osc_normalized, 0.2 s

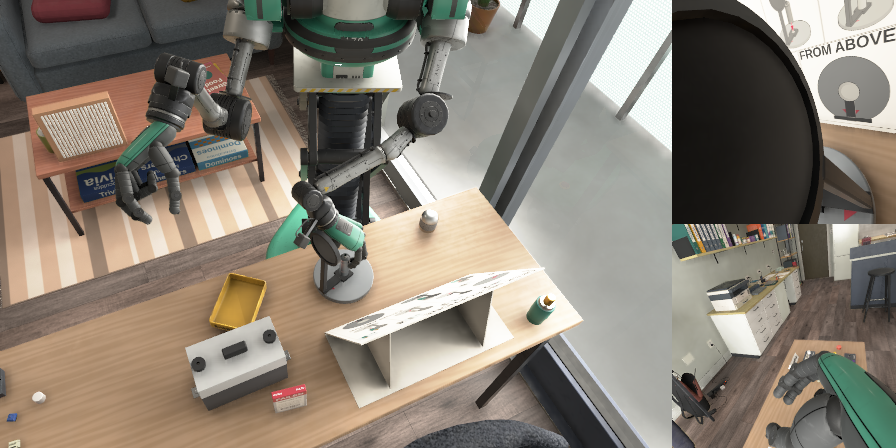R 622 -348 496, 69 30 -66, 41 -91 1, 27, tips 15 26 125, 24 67 126, 7 68 126, -10 40 66, -21 39 59. L 462 -21 84, -1 -1 -100, -30 -95 1, 20, tips 15 -27 124, 24 -62 126, 6 -62 126, -10 -40 66, -21 -39 59. Base. Camera 1107 -125 1109, -59 7 -80, 5 100 4

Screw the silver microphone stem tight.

[0.000, 0.000, 0.000, 0.000, 0.000, 0.000, 0.42, 0.000, 0.000, 0.000, 0.000, 0.000, 0.000, 0.000, 0.000, 0.000, 0.000, 0.000, 0.000, 0.000, 0.000, 0.000, 0.000, 0.000, 0.000, 0.000, 0.000, 0.000, 0.93, 0.006, -0.050, -0.017, -0.005, 0.015, -0.006, 0.000, 0.027, -0.012, 0.000, 0.000, -0.018, 0.004, 0.000, -0.010, 0.000, 0.000, 0.000]
